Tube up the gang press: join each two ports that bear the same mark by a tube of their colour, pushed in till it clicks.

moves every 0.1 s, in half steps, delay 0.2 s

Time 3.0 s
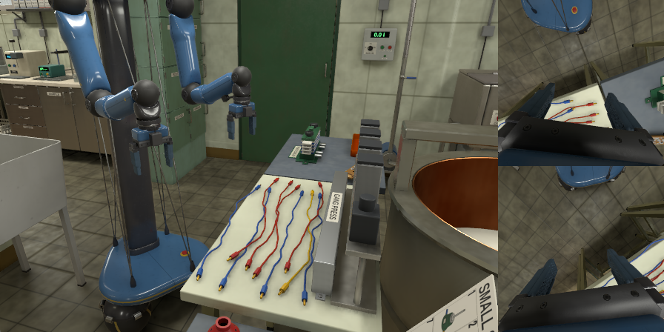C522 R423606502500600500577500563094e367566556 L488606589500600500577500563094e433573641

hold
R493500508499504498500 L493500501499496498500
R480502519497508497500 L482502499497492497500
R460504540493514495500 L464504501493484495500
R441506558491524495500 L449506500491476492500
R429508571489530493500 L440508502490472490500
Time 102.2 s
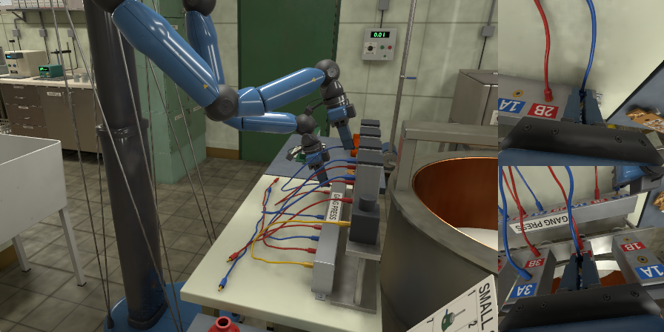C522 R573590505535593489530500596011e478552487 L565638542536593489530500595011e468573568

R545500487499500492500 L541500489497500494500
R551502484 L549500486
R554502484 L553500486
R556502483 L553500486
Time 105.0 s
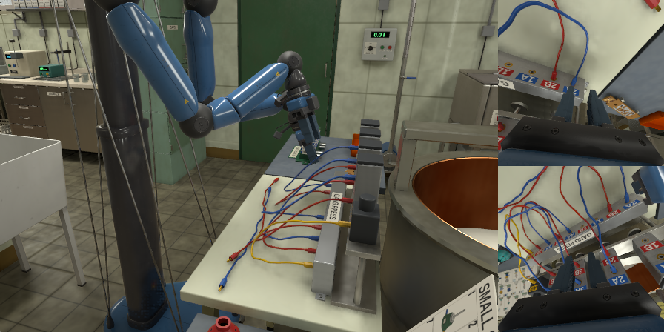C522 R542584503532592476562499579027e460563486 L554615548540592497508500600027e455574571

R427514476504530496500 L465480526500474502500
R430518472505528491500 L465488526500476502500
R436520465505528491500 L467496526500476500500
R441522459505528491500 L467504528500474500500
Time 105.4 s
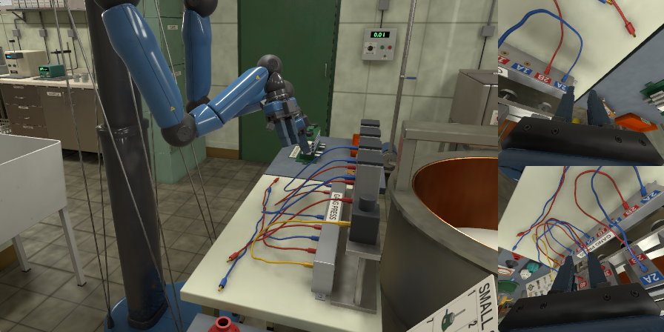C522 R526586499528591471579496562027e449569482 L546608553539592504489500599027e450574572

R446526454504530496500 L465510530500474502500
R450530451504532500500 L465512530500474502500
R456534447504532502500 L465514530500474500500
R459536440502532502500 L465516530500474500500
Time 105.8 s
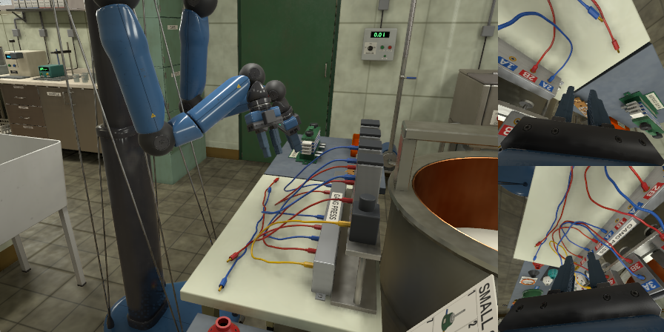C522 R513591489526591468590489543027e435573475 L539609559537592512470500595027e443573574

R461536438500534504500 L467518528500474500500
R462538436501536506500 L469518526500476500500
R464538436501536508500 L471520526500476502500
R462538436499534508500 L473524523500474502500
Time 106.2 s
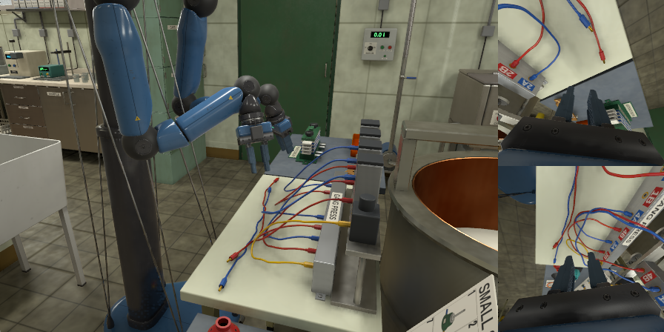C522 R504600476515592465598491518027e426574470 L531613566534592519451501587027e436571576

R462538436499534508500 L478528521500474500500
R465538438499536508500 L482530516500474500500
R467540441501536508500 L484532514500474500500
R468544447501534506500 L485536512500476502500
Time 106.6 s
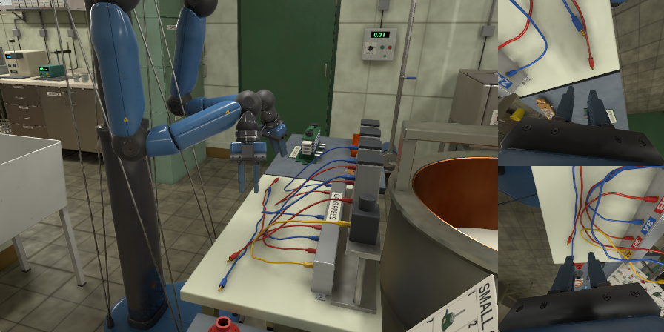C522 R495608462500593463600497491027e420574468 L526619571530592525435500576027e432570577

R473550457500534502500 L491540507500476502500
R478556468500532500500 L495542505500474500500
R486566480500532500500 L496544502498474500500
R491570489498532500500 L498542502498476500500
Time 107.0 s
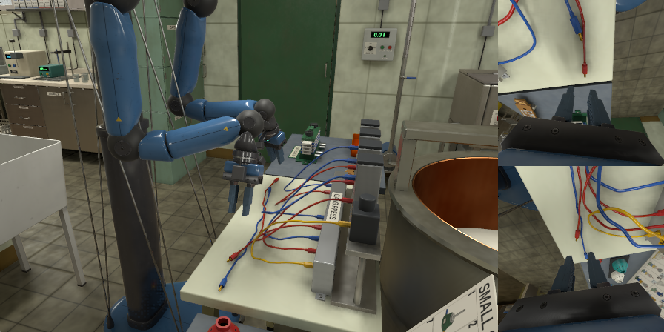C522 R489619451487593465594500465027e418574468 L523627573524592530422500562027e432570577

R496566496500528500500 L498534502500480500500
R498556500500522500500 L498528500500484500500
R498536502500514500500 L498518498500490500500
R498518502500508498500 L500508500500496500500
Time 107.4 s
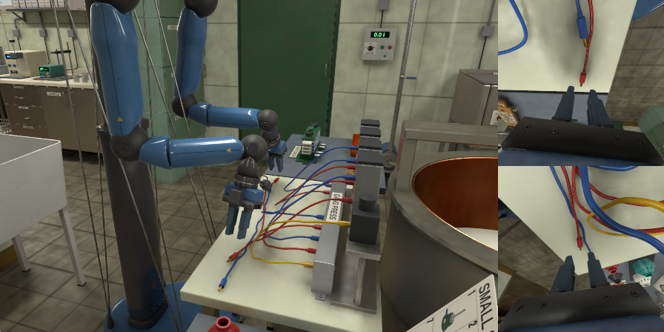C522 R487634449479593469584501445027e419574468 L523636573518593533412500548027e436571576

hold
hold
R500500500
hold
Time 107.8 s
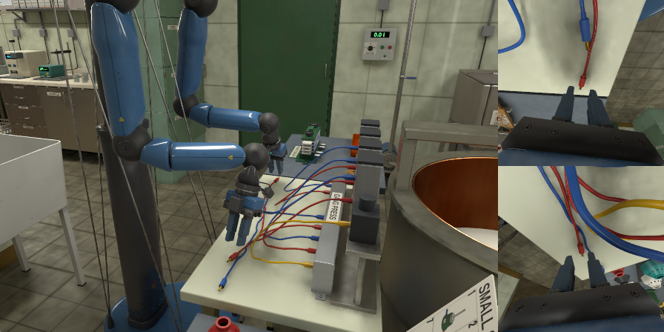C522 R487637449478593470581500441027e421574468 L523638573517593534411500545027e437572576

R500500500500500500490 L500500500500500500495
R498502498497502494500 L500502500
R496504498493502489500 L498504500
R494508497486502482500 L498506500
R493512495481504476500 L498510500500502500500
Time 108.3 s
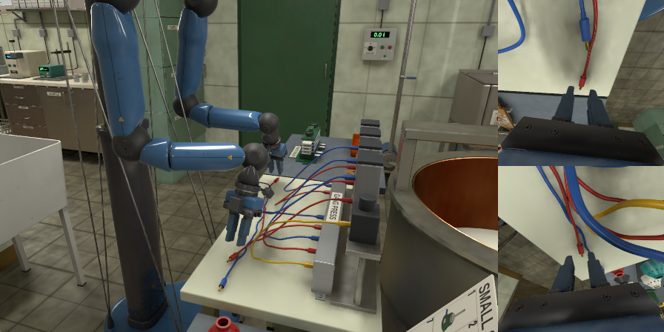C522 R487638449479593469580498440027e420574468 L523638573517593534411500545023e437572576

R491516493481504474500 L500514500
R493518495481504476500 L500518500500502500500
R496522496488502485500 L500518500
R500524498 L498516500500502500500
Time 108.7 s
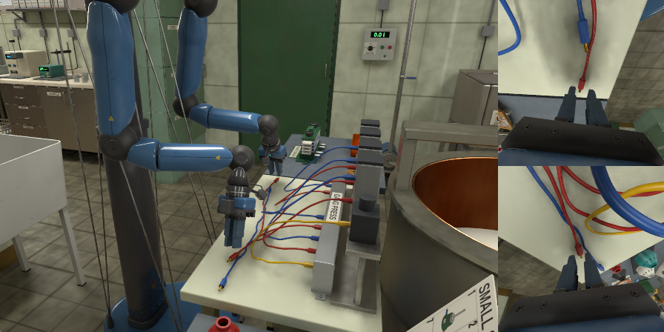C522 R485640448493591458577478440017e411573467 L522640573517593533411500546022e437572576

R496522502500502502500 L500514500
R493516507503502506500 L500512500
R487508512507500507500 L500510500
R484506514511498511500 L500510500
